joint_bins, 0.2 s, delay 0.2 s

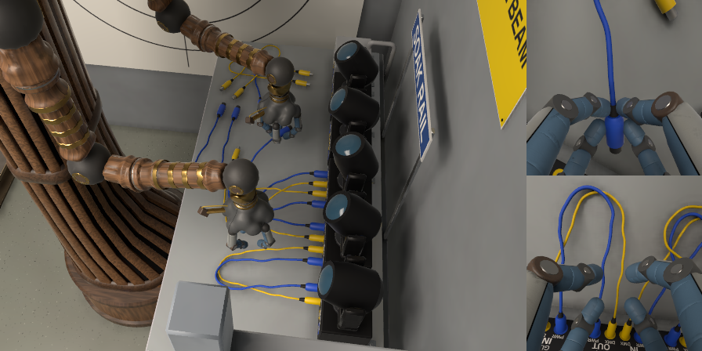R joints 52 0 -43 110 2 -106 -63, 545 -307 159, 8 1 -100, 57 82 6, 43, tips 0 -31 179, 32 0 179, 1 31 179, -31 0 179. L joints 45 18 -77 93 16 -97 30, 577 109 91, 2 2 -100, -100 6 -2, 21, tips 0 16 178, 16 -2 178, 2 -24 177, -25 2 178. Torso joints 656. Base. Camera 632 -955 1391, -5 57 -82, 99 12 2

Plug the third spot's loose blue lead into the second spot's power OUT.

128 128 128 129 128 127 128 56 128 128 128 128 128 128 128 128 128 128 128 128 112 145 124 112 142 145 91 7 128 128 128 128 128 128 128 128 128 128 128 128 127 128 128 128
